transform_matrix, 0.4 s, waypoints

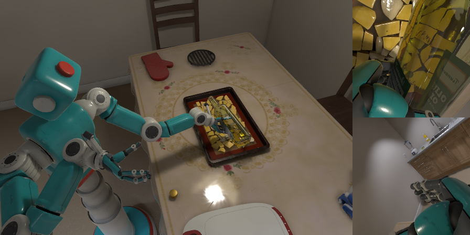R 382 -11 1223, 67 73 12, 74 -66 -11, 63, tips 10 -8 81, 14 69 82, 3 70 83, -8 70 80, -19 69 68. L 413 489 868, 78 62 -2, 5 -2 100, 58, tips 10 -1 83, 13 -70 81, 2 -67 83, -9 -68 81, -18 -68 68. Camera 636 -228 1681, -39 57 -72, 86 51 -7
right matrix: -0.002 0.744 0.668 0.382 -0.160 -0.660 0.734 -0.011 0.987 -0.105 0.120 1.223; gripper: 0.063; thumb: 0.010 -0.008 0.081; index: 0.014 0.069 0.082; middle: 0.003 0.070 0.083; ring: -0.008 0.070 0.080; little: -0.019 0.069 0.068
left matrix: -0.620 0.047 0.783 0.413 0.783 -0.021 0.622 0.489 0.045 0.999 -0.024 0.868; gripper: 0.058; thumb: 0.010 -0.001 0.083; index: 0.013 -0.070 0.081; middle: 0.002 -0.067 0.083; ring: -0.009 -0.068 0.081; little: -0.018 -0.068 0.068

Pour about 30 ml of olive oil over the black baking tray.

right matrix: -0.003 0.744 0.668 0.382 -0.161 -0.660 0.734 -0.011 0.987 -0.105 0.122 1.223
left matrix: -0.621 0.036 0.783 0.414 0.783 -0.015 0.622 0.489 0.034 0.999 -0.018 0.873; gripper: 0.043; thumb: 0.013 -0.047 0.072; index: 0.013 -0.040 0.083; middle: 0.002 -0.051 0.082; ring: -0.008 -0.061 0.082
